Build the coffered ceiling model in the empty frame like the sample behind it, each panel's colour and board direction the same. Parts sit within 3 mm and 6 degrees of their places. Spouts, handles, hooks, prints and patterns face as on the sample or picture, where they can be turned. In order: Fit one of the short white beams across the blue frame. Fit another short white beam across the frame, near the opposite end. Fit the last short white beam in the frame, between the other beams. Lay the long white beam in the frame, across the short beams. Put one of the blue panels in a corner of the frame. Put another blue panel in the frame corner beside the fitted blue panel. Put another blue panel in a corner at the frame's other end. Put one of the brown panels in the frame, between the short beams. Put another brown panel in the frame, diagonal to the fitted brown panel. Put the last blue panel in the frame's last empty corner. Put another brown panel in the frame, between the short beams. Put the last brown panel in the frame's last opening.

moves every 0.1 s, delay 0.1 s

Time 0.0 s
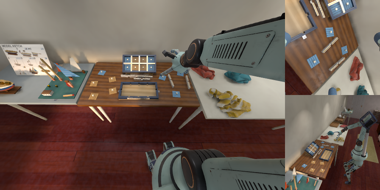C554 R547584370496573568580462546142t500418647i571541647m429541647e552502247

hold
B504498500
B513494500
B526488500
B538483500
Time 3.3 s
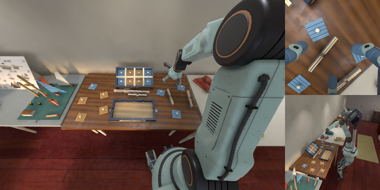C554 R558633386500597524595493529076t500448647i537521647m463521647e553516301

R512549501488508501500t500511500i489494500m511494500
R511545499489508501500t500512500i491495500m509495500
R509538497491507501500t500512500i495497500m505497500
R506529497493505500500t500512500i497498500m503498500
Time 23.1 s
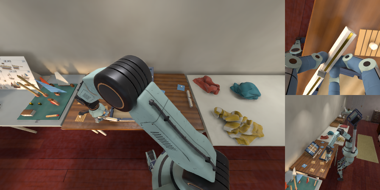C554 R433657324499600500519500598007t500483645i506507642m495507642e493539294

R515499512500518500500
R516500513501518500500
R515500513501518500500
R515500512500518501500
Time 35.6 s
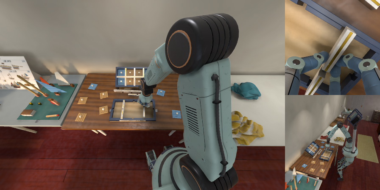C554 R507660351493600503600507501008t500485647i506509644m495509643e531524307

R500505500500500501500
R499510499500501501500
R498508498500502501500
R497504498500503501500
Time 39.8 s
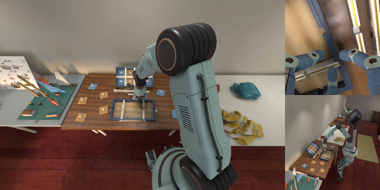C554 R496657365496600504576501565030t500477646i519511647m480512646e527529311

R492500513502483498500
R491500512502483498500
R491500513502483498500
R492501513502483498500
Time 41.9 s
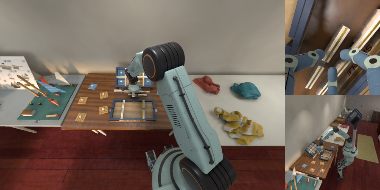C554 R486666382500600510504490599031t500476646i520512647m480512647e518544321

R500514500
R500509500t500505500i495497500m505497500
Rt500499499i495496499m499500499
Rt500508496i492494495m508493495
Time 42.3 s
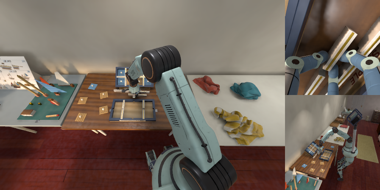C554 R486671382500600510504490599018t500483647i515510647m487509647e517547323

Rt500518491i484489489m519487488
Rt500526486i477485483m526483481
Rt500528483i480484483m522482481
Rt500525485i480484483m521483482
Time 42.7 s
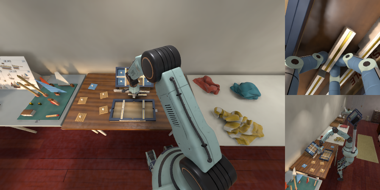C554 R486671382500600510504490599008t500484646i507508643m496508643e517547323

Rt500524486i481485484m519483483
Rt500524487i481485485
Rt500523487i482485485m518484484
Ri482486486
R500493500500501500500t500523488i483486486m518484485
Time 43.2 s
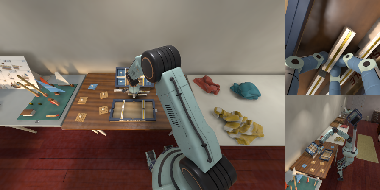C554 R486671382500600510504490599008t500484646i507508643m496508643e517547323

R500483499m517484485
R500477495500506500500t500522488
R500476491499513501500i484486487m517485486
R500481488499517502500i484487488m516485487
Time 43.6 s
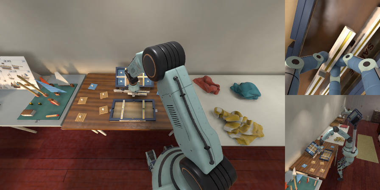C554 R486663381500600510511490599008t500484647i507508643m496508643e518543320

R500488487499518503500t500521489i485487488
R500492487499519503500m515485487
R500494487498519502500t500520489i485487489m515486487
R500496486498518502500i486488489
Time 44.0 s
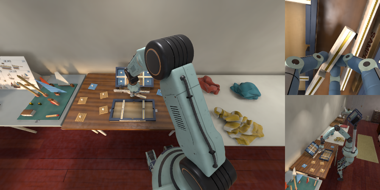C554 R486658375499600509539492592008t500484647i507508643m496508644e520537316

R500498486499518502500m514486488
R500498487499518502500
R500499487498518502500
R500500487498518502500
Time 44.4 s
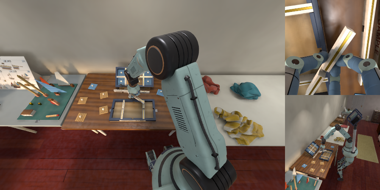C554 R486657369498600507563496578008t500484647i507508643m496508644e520533313

R500500487498518502500
R500500487498519502500
R500499487499519502500
R500500487499518502500
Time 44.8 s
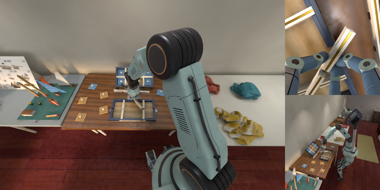C554 R486657363496600506582500557008t500484647i507508643m496508644e521531311

R500500487498518502500
R500500487498518501500
R500500486498518501500
R500501487498518502500
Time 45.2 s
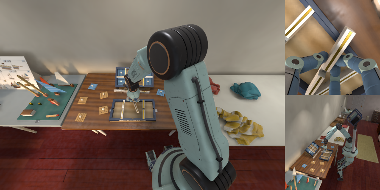C554 R486657357496600505595503532008t500484647i507508643m496508644e521529308

R500502487498518502500
R500505488498517501500
R500508489498515501500
R500506493499510501500
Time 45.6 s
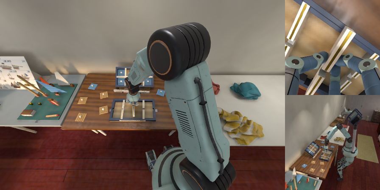C554 R486659352494600503600506506008t500484647i507508643m496508644e521527307

hold
hold
R500505501
R500510500
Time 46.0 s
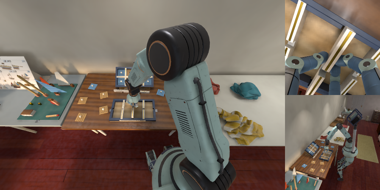C554 R486660351494600503600506500008t500484647i507508643m496508644e521528307

R499508499501501500500
R498504498501503500500
R498503497499502500500
R500504498498499500500
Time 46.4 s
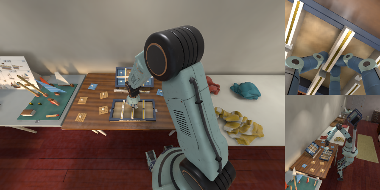C554 R485663350494600504600506497008t500484647i507508643m496508644e520529308

R503504499498499500500
R505503499498500500500
R501502500498500500500
R498504500498499500500
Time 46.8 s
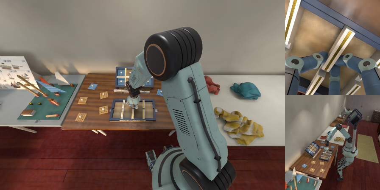C554 R486664350494600501600506498008t500484647i507507643m496508644e520530309

R499506500500499500500
R500508500502500500500
R500509500m515486488
R500509500
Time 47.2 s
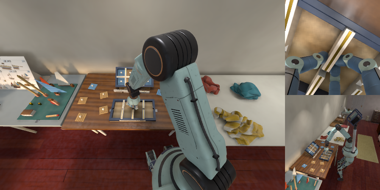C554 R486668350494600501600506499008t500484647i507508643m496508644e519532311

R500506501499500500500
hold
hold
R501501500t500516492i489491492m512489491
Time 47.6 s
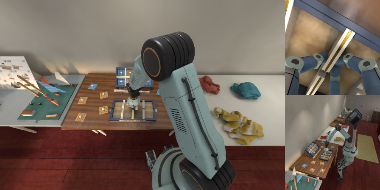C554 R486669350494600501600506499008t500484647i507508643m496508644e518534312

R502500500t500505498i496497498m504496498
Rt500499500i501500500m499501500
Rt500497500i503502500m497502500
Rt500496500i504503500m496503500
Rt500491499i510504501m488505501
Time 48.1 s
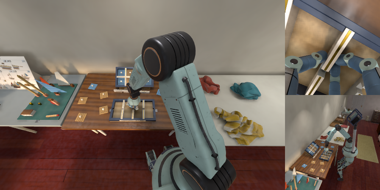C554 R486669350494600501600506499012t500481647i509509644m494509644e518533312

Ri510503502m487504502
R500498500t500496499i509502502m488502502
R499491500t500501500
R499484501501499500500i503501501
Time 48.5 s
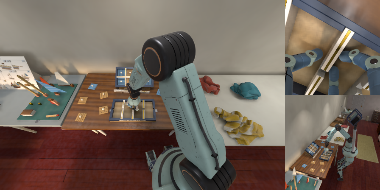C554 R486669350494600501600506499032t500473646i519512645m482513646e518533312

R504478505501493500500t500501500i502501501
R511476510502488499500m499500500
R514481515503485499500
R515489516503483499500t500505500i496497500m504497500
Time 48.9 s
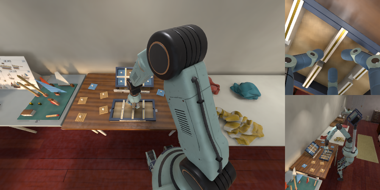C554 R488660352494600502599506508035t500474646i521513646m479513646e522528308

R515496515503483498500t500511500i490494500m509494500
R516498516503483498500t500511500i490494500m509494500
R516499516503482498500t500502499i497498499m503499499
R516500516503482498500t500510495i487492493m513493493
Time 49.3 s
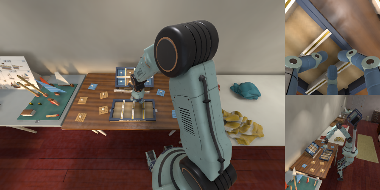C554 R495657359495600505594503534018t500484646i514509647m485508647e526527309

R515500515503483498500t500502500i497498499m503498499
R515500515503483498500t500510496i487492493m512493494
R515500515503483497500t500515491i481489486m518489487
R515500515503483497500t500499502i503502503m497502503
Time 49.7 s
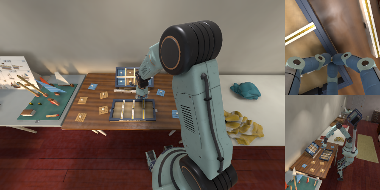C554 R502657366496600508582498558002t500490644i507504643m493504643e529528311

R516501516503483497500t500496503i503503503m496503503
R516501515503483497500t500497502i502502502m498502502
R515500515503483497500t500501500i499500500m501500500
R515499516503483497500t500508496i490494494m510494494
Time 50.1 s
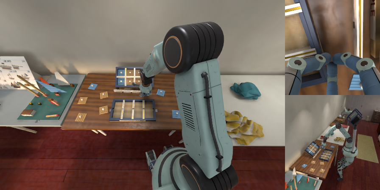C554 R509657373498599511563492577005t500489646i508505645m491505645e531529313

R515500516503483497500t500501500i498499500m501500500
R516500516503483496500t500505497i493496496m507496496
R516500515502483496500t500498501i502501501m498502501
R515501515502483496500t500497502i504503502m497502502
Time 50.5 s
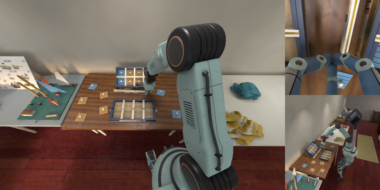C554 R516657380499599515541486590000t500491645i506503644m493503644e534530315

R515502515502483496500
R515503515503484496500
R513507513502486497500m499501501
R510509510501489498500
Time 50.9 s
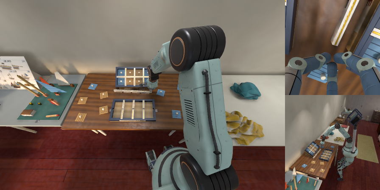C554 R522658387501598518515482597007t500488647i509506646m490505646e537532318

R506506506501494498500
hold
hold
hold
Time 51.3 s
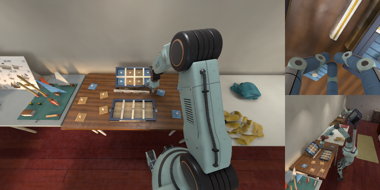C554 R525660390501598519505480598008t500488647i510506646m490506646e537534321

R500510499
R500519499
R500522499
R499520500
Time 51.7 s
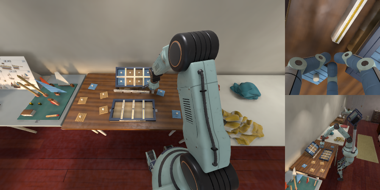C554 R525664390501598519505481598008t500488647i510506646m490506646e537537322

R496513500
R492507499
R490502496498500501500
R489500493496500501500
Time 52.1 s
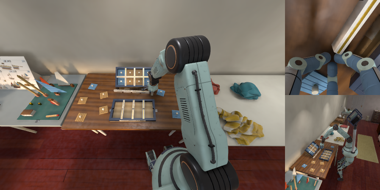C554 R523671390501598519505480598008t500488647i510506646m490506646e535540325

R490499491496500500500
R490499491496500500500
R490500492496500500500
R490500492495500500500
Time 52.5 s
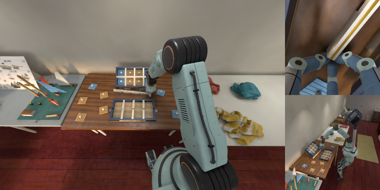C554 R519670386501599514505486599008t500488647i510506646m490506646e533540325

R490500492495500501500
R490500491496500501500
R490500491496500500500
R489499492495500500500
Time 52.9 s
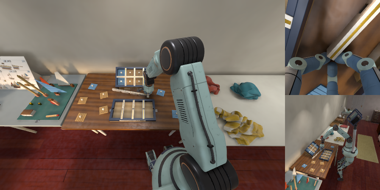C554 R515670382500600507505493600008t500488647i510506646m490506646e531541324

R490500492495500500500
R491500492496500500500
R494500495
hold
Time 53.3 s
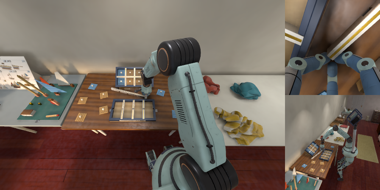C554 R510670378501600501505499600008t500488647i510506646m490506646e529542324

hold
hold
R500490500
R498480501
